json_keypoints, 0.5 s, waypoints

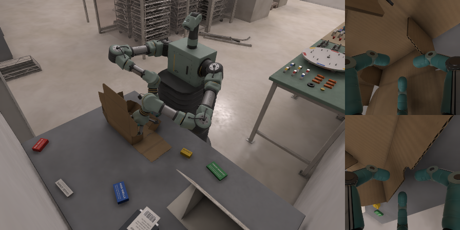R 384 36 37, 32 33 -89, -95 10 -30, 48, tips 0 -32 132, 27 16 133, -27 16 133. L 556 84 78, 25 -34 -91, 34 91 -25, 46, tips 0 29 130, 28 -16 133, -27 -16 133. Base. Camera 1033 838 976, -54 -51 -67, -72 69 5
{"right": {"points": [345.6, -3.1, 143.8, 415.8, 32.5, 47.2, 351.7, 39.6, 26.9], "thumb": [0.0, -32.4, 132.4], "index": [27.1, 15.9, 132.9], "middle": [-27.5, 15.7, 132.7]}, "left": {"points": [526.3, 125.1, 187.1, 566.8, 113.7, 70.1, 544.6, 54.2, 86.6], "thumb": [0.0, 28.6, 130.3], "index": [28.2, -16.0, 132.6], "middle": [-27.3, -15.8, 132.6]}, "base": [0.0, 0.0, 0.000]}

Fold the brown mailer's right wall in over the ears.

{"right": {"points": [401.1, -1.5, 153.6, 471.5, 35.6, 57.4, 406.6, 41.6, 36.6], "thumb": [0.0, -32.3, 132.4], "index": [27.3, 16.1, 133.0], "middle": [-27.2, 16.4, 132.7]}, "left": {"points": [530.0, 127.1, 176.1, 569.5, 114.9, 58.0, 545.4, 51.7, 77.5], "thumb": [0.0, 35.7, 135.1], "index": [28.0, -15.9, 132.4], "middle": [-27.3, -15.9, 132.5]}, "base": [0.1, 0.1, 0.000]}
